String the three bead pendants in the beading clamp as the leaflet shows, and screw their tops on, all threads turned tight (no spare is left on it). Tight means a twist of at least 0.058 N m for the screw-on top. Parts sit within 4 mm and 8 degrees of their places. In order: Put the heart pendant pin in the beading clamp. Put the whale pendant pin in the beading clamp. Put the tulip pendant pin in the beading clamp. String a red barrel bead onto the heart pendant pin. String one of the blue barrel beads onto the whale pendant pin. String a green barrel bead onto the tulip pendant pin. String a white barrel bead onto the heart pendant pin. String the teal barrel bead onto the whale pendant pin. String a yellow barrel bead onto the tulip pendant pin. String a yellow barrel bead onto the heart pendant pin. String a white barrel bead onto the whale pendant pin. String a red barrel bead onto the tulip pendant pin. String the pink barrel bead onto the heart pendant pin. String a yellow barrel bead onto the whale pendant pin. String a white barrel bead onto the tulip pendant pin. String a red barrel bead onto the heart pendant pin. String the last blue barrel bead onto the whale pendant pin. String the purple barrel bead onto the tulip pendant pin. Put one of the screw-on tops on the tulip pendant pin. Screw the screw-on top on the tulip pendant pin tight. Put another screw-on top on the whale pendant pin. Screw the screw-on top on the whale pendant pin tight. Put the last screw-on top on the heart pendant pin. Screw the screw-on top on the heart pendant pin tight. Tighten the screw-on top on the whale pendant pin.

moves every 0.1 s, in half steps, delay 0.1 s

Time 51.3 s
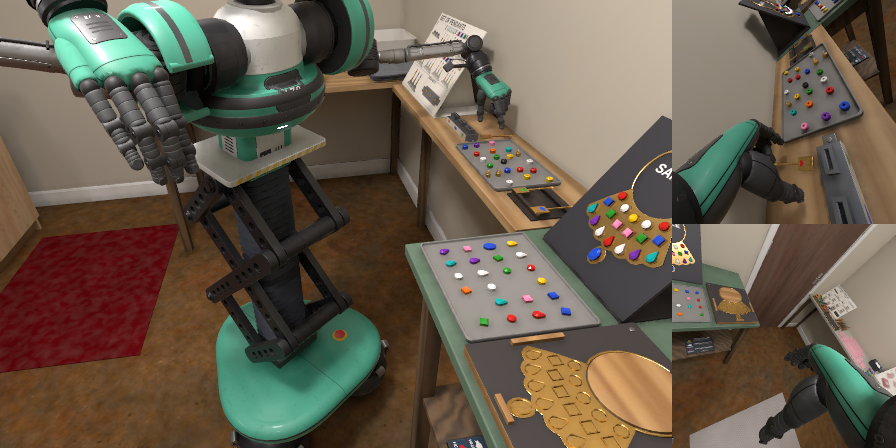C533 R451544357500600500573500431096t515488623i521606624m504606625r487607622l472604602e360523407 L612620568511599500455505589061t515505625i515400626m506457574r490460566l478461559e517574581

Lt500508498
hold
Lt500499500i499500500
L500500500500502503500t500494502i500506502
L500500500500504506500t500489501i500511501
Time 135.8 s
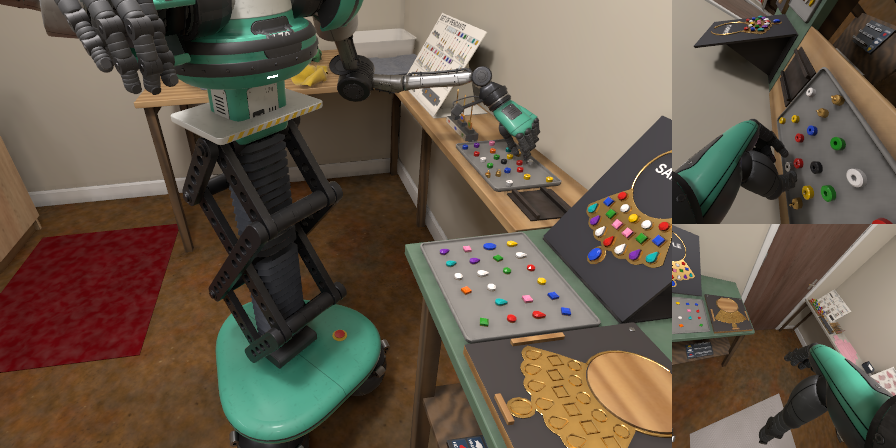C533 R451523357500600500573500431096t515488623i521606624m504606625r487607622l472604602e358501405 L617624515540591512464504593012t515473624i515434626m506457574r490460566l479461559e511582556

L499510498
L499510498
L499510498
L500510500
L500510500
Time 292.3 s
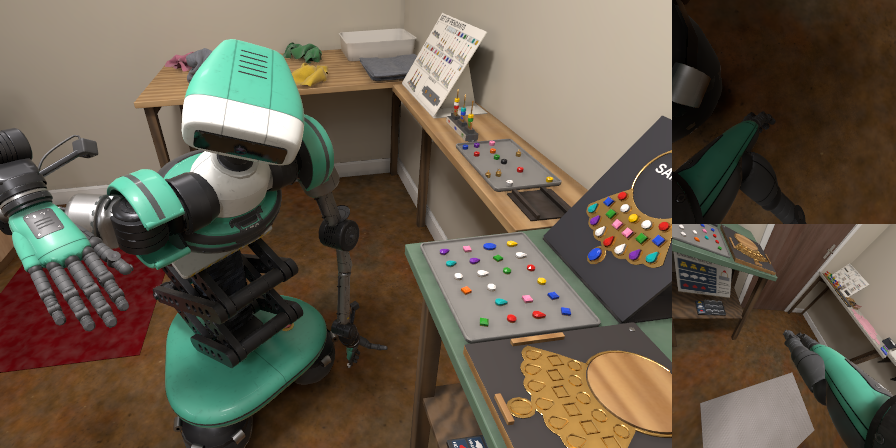C533 R407603369501600500572500431029t555604574i527643597m505653602r482645597l460623585e328598424 L522811514580560500554429455096t517536607i521370607m504369608r488369604l469376585e495684518

hold
hold
hold
hold
hold
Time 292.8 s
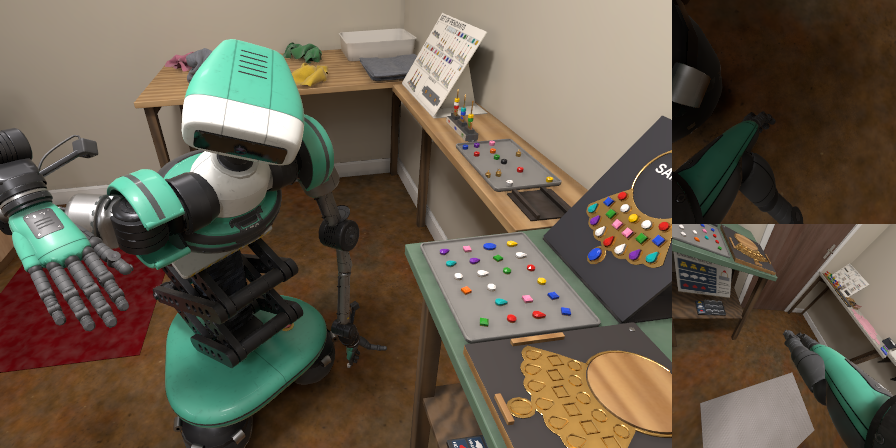C533 R407603369501600500572500431029t555604574i527643597m505653602r482645597l460623585e328598424 L522811514580560500554429455096t515536606i521370607m504369608r488369604l470376585e495684518

hold
hold
L497492503493496504500
L494484508482494507500
L494480511477492510500
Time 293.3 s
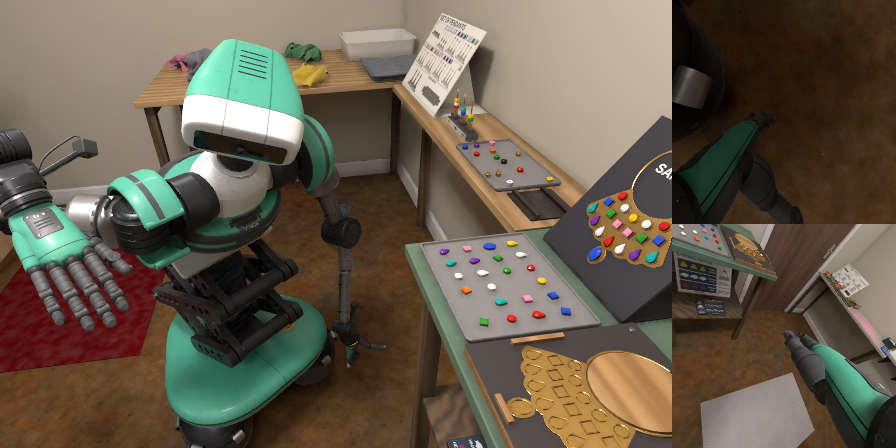C533 R407603369501600500572500431029t555604574i527643597m505653602r482645597l460623585e328598424 L521809514578562498557428461096t515536606i521370607m504369608r488369604l470376585e499682525

L492480509475492511500
L494478508475494511500
L491478511476494513500
L494480508478494511500
L495484507481494509500
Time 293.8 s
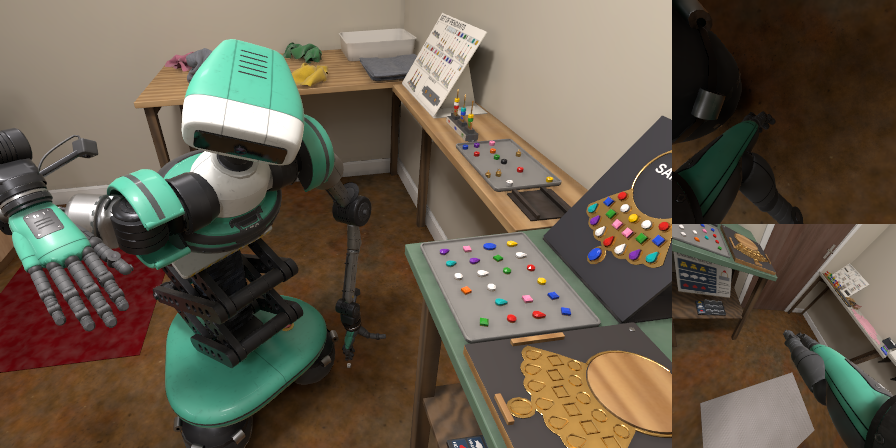C533 R407603369501600500572500431029t555604574i527643597m505653602r482645597l460623585e328598424 L519804516572569489567428481096t515536606i521370607m504369608r488369604l470376585e506674540

L495490504488496505500
hold
hold
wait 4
Lt504498502i500499500
Lt528478512i503495497m500496501r499499500
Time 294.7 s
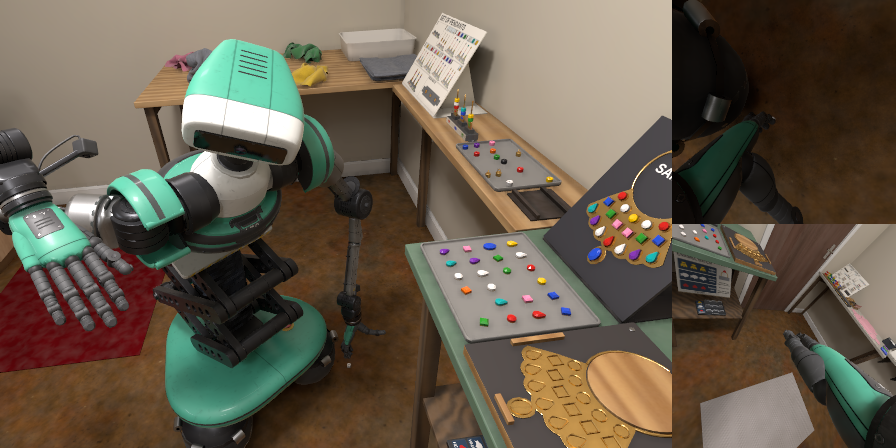C533 R407603369501600500572500431029t555604574i527643597m505653602r482645597l460623585e328598424 L519803517570570486568428486096t515536606i521370607m504369608r488369604l470376585e507673542

Lt555442509i508489492m501486498r497496499l496499498
Lt557408491i510487489m501478493r493489495l491499498
Lt533402471i509491492m501481491r491485490l485500498
Lt504430472i506496495m501490494r493490493l488499496
Lt491464483i503498497l491499496
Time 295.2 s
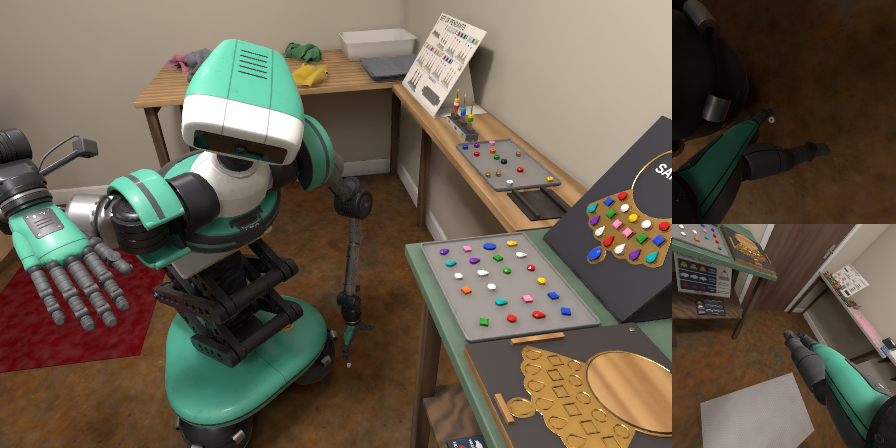C533 R407603369501600500572500431029t555604574i527643597m505653602r482645597l460623585e328598424 L519803517570570486568428486072t582437597i532356596m505346600r480355597l459378586e507673542

Lt489486496m501498498r498498498l494498496
Lt495494498
hold
Lt499498498
hold
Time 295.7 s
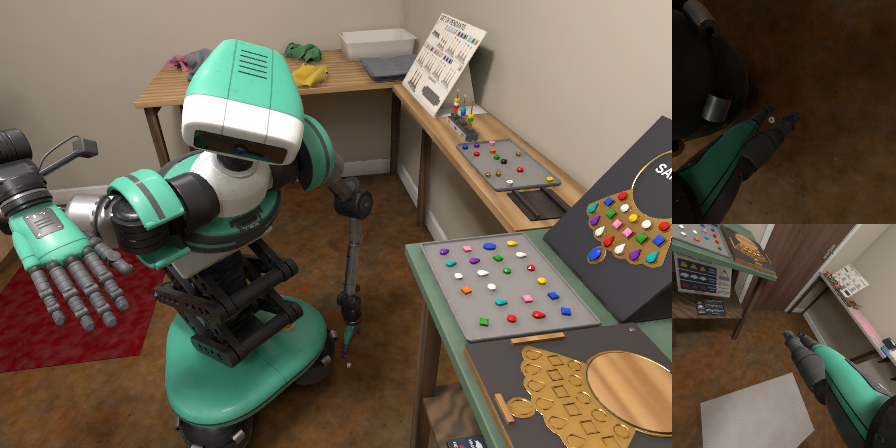C533 R407603369501600500572500431029t555604574i527643597m505653602r482645597l460623585e328598424 L519803517570570486568428486049t569412586i534354593m506343597r477353595l451376582e507673542

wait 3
L502502496507504496500
L502504490515506493500
L502504485519506491500
L500504484521506490500
L501506483521506490500
